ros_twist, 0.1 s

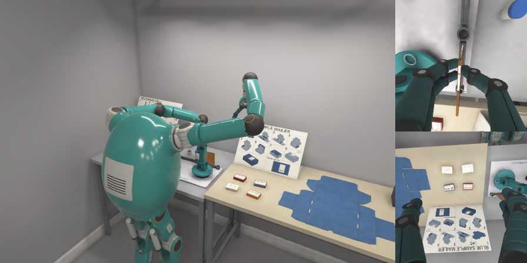R 306 -426 449, 0 1 -100, 0 100 1, 126, tips 0 -75 146, 12 74 147, -12 74 147. L 499 -67 96, -6 -4 -100, 100 1 -6, 0, tips 0 7 145, 12 -9 146, -12 -9 146. Base. Camera -992 -867 985, 80 45 -40, 49 -87 1

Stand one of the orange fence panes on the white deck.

right_twist: {linear: {x: 0.000, y: 0.000, z: 0.000}, angular: {x: 0.00, y: 0.00, z: 0.00}}
right_gripper: {position: 0.126}
right_thumb: {thumb_x: 0.000, thumb_y: 0.000, thumb_z: 0.000}
right_index: {index_x: 0.000, index_y: 0.000, index_z: 0.000}
right_middle: {middle_x: 0.000, middle_y: 0.000, middle_z: 0.000}
left_twist: {linear: {x: 0.001, y: -0.007, z: -0.026}, angular: {x: 0.05, y: 0.01, z: 0.00}}
left_gripper: {position: 0.000}
left_thumb: {thumb_x: 0.000, thumb_y: 0.000, thumb_z: 0.000}
left_index: {index_x: 0.000, index_y: 0.000, index_z: 0.000}
left_middle: {middle_x: 0.000, middle_y: 0.000, middle_z: 0.000}
cmd_vel: {linear: {x: 0.000, y: 0.000}, angular: {z: 0.00}}
